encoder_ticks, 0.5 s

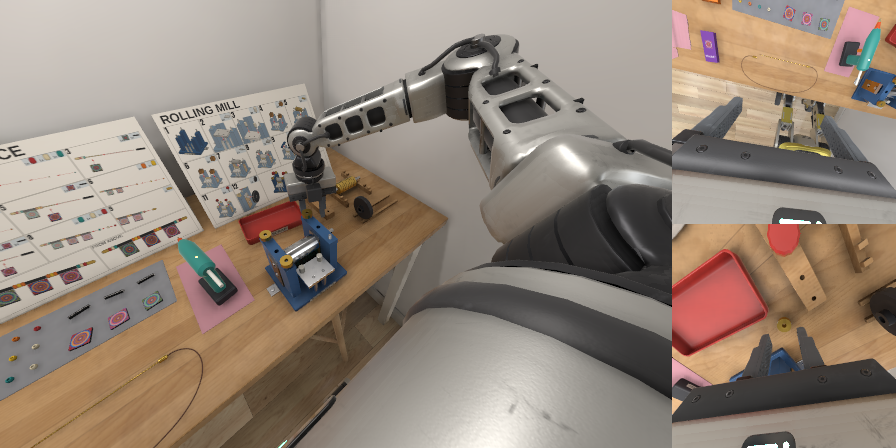R joints 103 50 -123 93 -83 66 62, 470 -283 57, 0 0 -100, -38 -93 0, 36. L joints 136 51 -102 111 -54 102 -119, 342 207 351, 0 0 -100, 0 -100 0, 110. Torso joints 390. Base. Head -40 46. Camera 102 -52 464, 53 -45 -72, -64 -77 0
3215,2612,649,3112,1104,2803,2758,36,3598,2632,887,3314,1429,3214,693,110,390,0,0,2048,1592,2572

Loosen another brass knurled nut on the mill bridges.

3369,2634,654,3234,1171,2904,3350,36,3598,2632,887,3314,1429,3214,693,110,390,0,0,2048,1593,2572
